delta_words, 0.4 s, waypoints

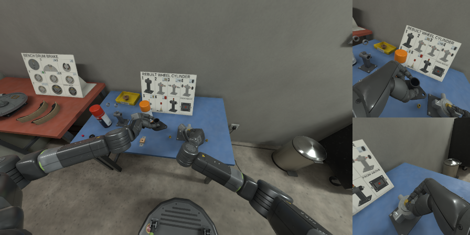R 71 557 367, -28 66 69, 92 -1 39, 0, tips 15 35 124, 16 53 126, 6 45 63, -10 43 56, -22 42 51. L -115 473 368, 68 64 36, 47 0 -88, 15, tips 16 -25 124, 15 -65 125, 6 -45 63, -10 -43 56, -22 -42 51. Base. Head 7 40. Camera 613, -1 77 64, 100 2 0

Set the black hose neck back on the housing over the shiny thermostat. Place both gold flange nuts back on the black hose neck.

R left 1 down 2 near 2 tipaway 0t505519493i504481492m500500500r500500500l500500500 L right 0 tipaway 0 close 15t503472491i504526490m500501501r500501499l500500500 B500500500 E499500
